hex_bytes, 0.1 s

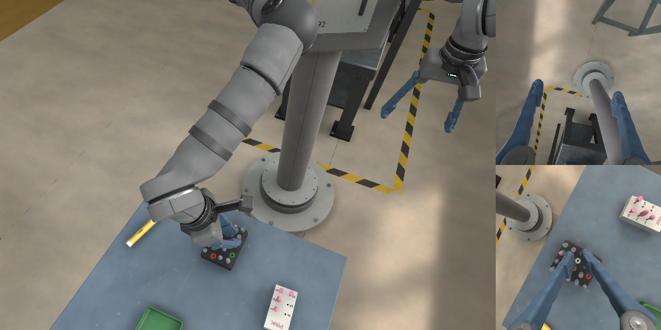R -36 651 245, 33 94 8, 24 0 -97, 12. L 384 504 471, 0 100 0, -95 0 31, 124. Camera 734, 0 83 56, 100 0 0

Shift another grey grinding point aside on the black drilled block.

8657BA83D8298007A1E77800800800800800800000
